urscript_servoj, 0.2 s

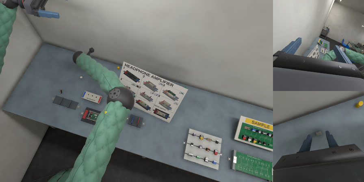R joints 88 11 -119 68 74 -53 -104, 975 30 70, 37 -4 -93, -10 -99 0, 48. L joints 62 20 -25 90 -79 65 -25, 894 27 660, 15 -99 -7, -98 -16 14, 110. Torso joints 794. Camera 374 -404 1230, 39 5 -92, 26 -96 5
servoj([1.5326, 0.1836, -2.0804, 1.1954, 1.2951, -0.9338, -1.8186]) # right
rq_move(144) # right
servoj([1.0838, 0.3496, -0.4304, 1.5755, -1.3742, 1.1364, -0.4283]) # left
rq_move(0) # left
set_torso([0.794])

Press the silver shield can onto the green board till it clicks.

servoj([1.5029, 0.1697, -2.0870, 1.1554, 1.2962, -0.9014, -1.8544]) # right
servoj([1.0829, 0.3497, -0.4306, 1.5771, -1.3744, 1.1360, -0.4283]) # left
set_torso([0.795])
